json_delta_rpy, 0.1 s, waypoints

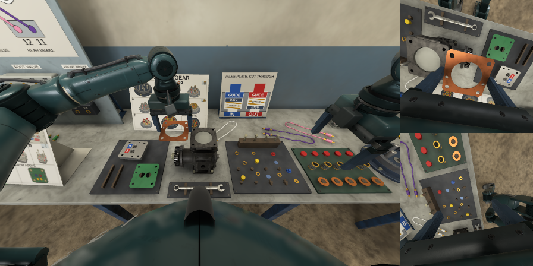R 332 -348 1047, 0 0 -100, -100 -1 0, 110. L 444 87 1005, 0 0 -100, -1 100 0, 96. Base. Head 0 46. Camera 110 0 1324, 70 0 -72, 0 -100 0

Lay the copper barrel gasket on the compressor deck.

{"right": {"position": {"x": -0.4, "y": -0.4, "z": 0.0}, "rotation": {"roll": 0.0, "pitch": 0.0, "yaw": -0.2}}, "left": {"position": {"x": 0.0, "y": -2.0, "z": 0.0}, "rotation": {"roll": -0.3, "pitch": -0.2, "yaw": -0.5}, "grip": 0.85}, "base": {"forward": -0.4, "left": 0.1, "turn_left": 0.0}, "head": {"pan": -0.1, "tilt": -0.1}}
